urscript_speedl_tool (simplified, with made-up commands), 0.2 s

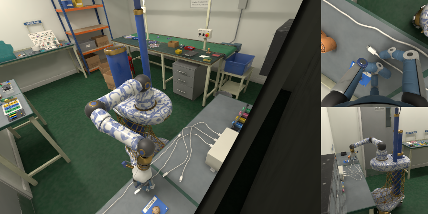R -153 738 298, -24 94 -23, 68 33 65, 31, tips 0 28 102, 18 11 133, -18 11 133. Base. Camera 759, -4 63 78, 100 7 0

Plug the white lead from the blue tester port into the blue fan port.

speedl(in_tool([-0.003, -0.004, 0.008, 0.00, 0.01, 0.04]), a=5)
rq_move(199)
set_thumb([0.000, 0.000, 0.000])
set_index([0.000, 0.000, 0.000])
set_middle([0.000, 0.000, 0.000])
set_base([0.000, 0.000, 0.00])
